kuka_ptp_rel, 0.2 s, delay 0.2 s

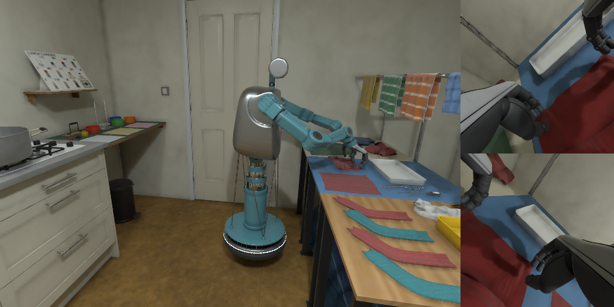R joints 60 17 -60 77 23 -70 50, 619 -90 818, 0 1 -100, 100 4 0, 19, tips 15 30 124, 21 63 125, 4 64 125. L joints 72 22 -81 80 32 -68 68, 611 103 816, -1 0 -100, -100 -6 1, 19, tips 15 -30 124, 21 -64 125, 4 -63 125. Torso joints 279. Base. Camera 121 -1649 1322, -18 94 -29, 98 18 0

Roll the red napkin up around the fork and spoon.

R: PTP_REL {A1 0.16, A2 -0.11, A3 0.05, A4 -0.14, A5 0.09, A6 -0.07, A7 -0.10}
R: GRIP(18.9)
L: PTP_REL {A1 0.15, A2 -0.06, A3 0.10, A4 -0.02, A5 0.15, A6 -0.15, A7 -0.13}
L: GRIP(18.9)
